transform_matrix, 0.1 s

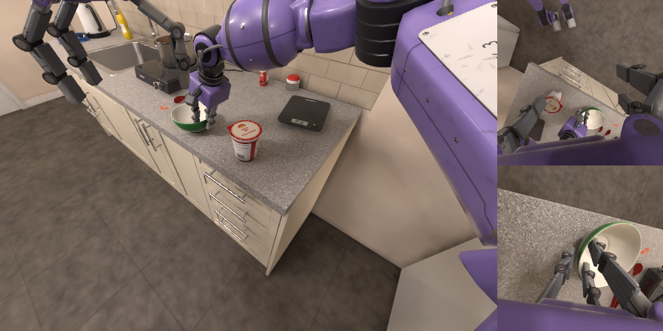R 730 81 64, 24 23 -94, 67 66 33, 21. L 472 129 299, 0 0 -100, 0 100 0, 128. Camera 186 -8 429, 67 -7 -74, -10 -100 0
right matrix: -0.698 0.675 0.239 0.730 0.716 0.658 0.234 0.081 0.001 0.334 -0.943 0.064; gripper: 0.021
left matrix: -1.000 -0.002 0.000 0.472 -0.002 1.000 -0.001 0.129 0.000 -0.001 -1.000 0.299; gripper: 0.128

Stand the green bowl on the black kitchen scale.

right matrix: -0.646 0.716 0.264 0.732 0.763 0.607 0.223 0.075 0.000 0.346 -0.938 0.088; gripper: 0.000
left matrix: -1.000 -0.002 0.000 0.471 -0.002 1.000 -0.001 0.129 0.000 -0.001 -1.000 0.300
